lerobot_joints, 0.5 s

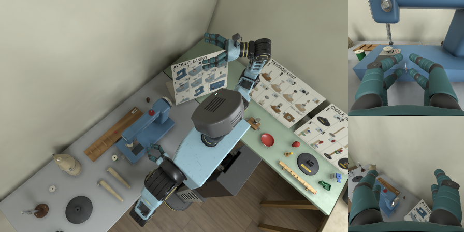R joints 12 61 66 142 -65 89 -79, 303 -266 619, 78 56 -28, 61 -79 10, 112, tips 19 -66 131, 19 66 131, -19 66 131, -19 -66 131. L joints -6 32 -88 98 92 87 25, 261 94 70, 99 0 -14, 0 -100 1, 12, tips 19 14 131, 19 -14 131, -19 -14 131, -19 14 131. Torso joints 810. Base. Camera 63 308 1290, 18 -35 -92, -73 -68 12
{"right_j1.pos": 12.3, "right_j2.pos": 61.0, "right_j3.pos": 65.7, "right_j4.pos": 141.5, "right_j5.pos": -65.3, "right_j6.pos": 88.6, "right_j7.pos": -78.6, "right_grip.pos": 100, "right_thumb_x.pos": 18.6, "right_thumb_y.pos": -65.9, "right_thumb_z.pos": 131.1, "right_index_x.pos": 18.6, "right_index_y.pos": 65.7, "right_index_z.pos": 131.2, "right_middle_x.pos": -18.6, "right_middle_y.pos": 65.7, "right_middle_z.pos": 131.2, "right_ring_x.pos": -18.6, "right_ring_y.pos": -65.7, "right_ring_z.pos": 131.2, "left_j1.pos": -5.6, "left_j2.pos": 32.4, "left_j3.pos": -87.9, "left_j4.pos": 97.7, "left_j5.pos": 92.3, "left_j6.pos": 86.8, "left_j7.pos": 24.9, "left_grip.pos": 11, "left_thumb_x.pos": 18.5, "left_thumb_y.pos": 14.0, "left_thumb_z.pos": 131.3, "left_index_x.pos": 18.6, "left_index_y.pos": -13.9, "left_index_z.pos": 131.2, "left_middle_x.pos": -18.6, "left_middle_y.pos": -14.0, "left_middle_z.pos": 130.9, "left_ring_x.pos": -18.6, "left_ring_y.pos": 13.7, "left_ring_z.pos": 130.9, "t1.pos": 810.5, "forward.pos": 0.0, "left.pos": 0.0, "turn_left.pos": 0.0}

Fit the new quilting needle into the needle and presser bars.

{"right_j1.pos": 12.3, "right_j2.pos": 61.0, "right_j3.pos": 65.6, "right_j4.pos": 141.5, "right_j5.pos": -65.4, "right_j6.pos": 88.5, "right_j7.pos": -78.6, "right_grip.pos": 100, "right_thumb_x.pos": 18.6, "right_thumb_y.pos": -65.8, "right_thumb_z.pos": 131.2, "right_index_x.pos": 18.6, "right_index_y.pos": 65.7, "right_index_z.pos": 131.2, "right_middle_x.pos": -18.6, "right_middle_y.pos": 65.7, "right_middle_z.pos": 131.2, "right_ring_x.pos": -18.6, "right_ring_y.pos": -65.7, "right_ring_z.pos": 131.2, "left_j1.pos": -5.6, "left_j2.pos": 32.5, "left_j3.pos": -87.8, "left_j4.pos": 97.7, "left_j5.pos": 92.4, "left_j6.pos": 86.7, "left_j7.pos": 25.0, "left_grip.pos": 0, "left_thumb_x.pos": 18.5, "left_thumb_y.pos": 5.6, "left_thumb_z.pos": 131.4, "left_index_x.pos": 18.6, "left_index_y.pos": -7.3, "left_index_z.pos": 131.3, "left_middle_x.pos": -18.6, "left_middle_y.pos": -7.2, "left_middle_z.pos": 131.2, "left_ring_x.pos": -18.6, "left_ring_y.pos": 7.7, "left_ring_z.pos": 131.2, "t1.pos": 810.5, "forward.pos": -0.1, "left.pos": 0.0, "turn_left.pos": 0.0}
